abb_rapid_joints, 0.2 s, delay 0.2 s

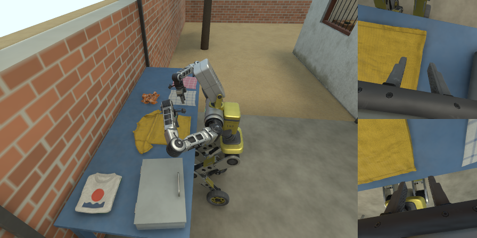R joints 128 51 -104 119 -47 97 67, 292 -177 156, -26 5 -96, 0 -100 -5, 42. L joints 108 48 -80 118 128 -105 -103, 293 159 156, -26 -5 -96, 0 100 -5, 42. Torso joints 238. Base. Camera 128 1055 1013, 13 -75 -65, -99 -15 -1
T_ROB_R: MoveAbsJ [127.8,51.3,-103.7,118.9,-46.8,96.6,66.6], vmax, fine, tool0;
T_ROB_R: g_MoveTo 42.2;
T_ROB_L: MoveAbsJ [108.0,48.3,-80.4,118.4,127.8,-104.7,-102.8], vmax, fine, tool0;
T_ROB_L: g_MoveTo 42.2;
Set_torso [238.4];
Set_base [0.0,0.0,0.0];

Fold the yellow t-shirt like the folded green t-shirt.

T_ROB_R: MoveAbsJ [124.8,50.6,-104.6,124.5,-48.1,91.6,69.7], vmax, fine, tool0;
T_ROB_L: MoveAbsJ [105.0,52.4,-80.8,126.5,127.5,-101.2,-99.8], vmax, fine, tool0;
Set_base [0.5,0.0,0.0];
